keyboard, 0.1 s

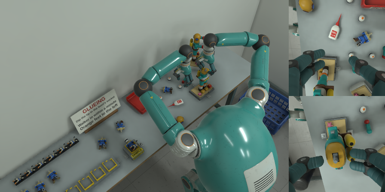R 316 1282 1152, 3 100 0, -60 1 80, 42, tips 0 -30 130, 12 29 131, -12 29 131. L 179 1295 1085, 0 100 0, -67 0 74, 44, tips 0 31 146, 12 -30 147, -12 -30 147. Base. Camera 1475, -3 80 60, 100 3 0

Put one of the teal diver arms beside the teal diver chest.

R> a1 r6 w1 e7 z3 thumb 0 -2 0 index 0 3 0 middle 0 3 0
